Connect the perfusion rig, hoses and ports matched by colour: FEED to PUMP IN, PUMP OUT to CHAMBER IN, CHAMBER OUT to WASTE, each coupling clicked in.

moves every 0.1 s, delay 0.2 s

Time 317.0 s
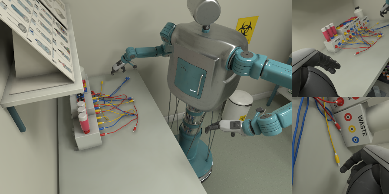C539 R450722598495588547402506479047t515504623i515589624m506544574e545683603 L586681408491592537598515486096t515512623i521394624m504394625e675624416

R511523527505529502500
R506521514504518501500
R502516505502509500500
hold
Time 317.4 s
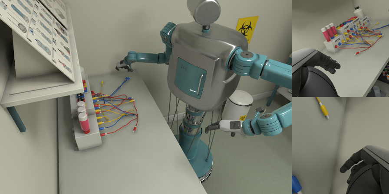C539 R457729614514585550404500526047t515504623i515589624m506544574e545690592 L586681408491592537598515486096t515512623i521394624m504394625e675624416

hold
hold
R500501499
hold
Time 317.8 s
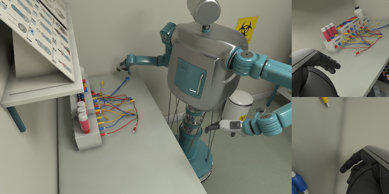C539 R457732615516585551405500530047t515504623i515589624m506544574e545691591 L586681408491592537598515486096t515512623i521394624m504394625e675624416

hold
R499507496500498500500
R498513492500496500500
R497515490
R497514490500498500500
R497511492
